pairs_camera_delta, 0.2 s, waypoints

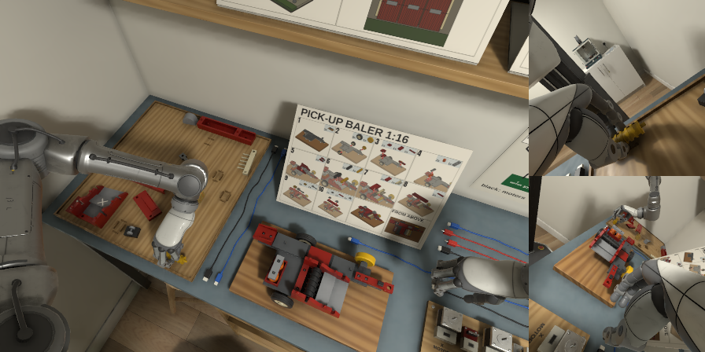R 401 247 667, 2 54 84, -91 -34 24, 40, tips 14 23 134, 25 79 135, 6 79 135, -11 79 131. L -247 207 846, -7 71 70, 39 -63 67, 15, tips 16 -35 134, 25 -67 135, 6 -67 135, -11 -44 63. Base. Camera 852, -2 -54 -84

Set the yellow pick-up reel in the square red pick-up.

R: position x=+0 y=+0 z=+0 grip=+1 thumb thumb_x=+0 thumb_y=+0 thumb_z=-1 index index_x=+0 index_y=+0 index_z=-1 middle middle_x=+0 middle_y=+1 middle_z=+0 ring ring_x=+0 ring_y=+0 ring_z=+0 | L: position x=+30 y=-6 z=-24 rotation rx=+1.4 ry=-3.0 rz=-5.6 grip=-15 thumb thumb_x=+1 thumb_y=-20 thumb_z=-7 index index_x=-1 index_y=+10 index_z=-3 middle middle_x=+0 middle_y=+10 middle_z=-4 ring ring_x=+0 ring_y=-1 ring_z=-2 | base forward=+0 left=+0 turn_left=+0.0
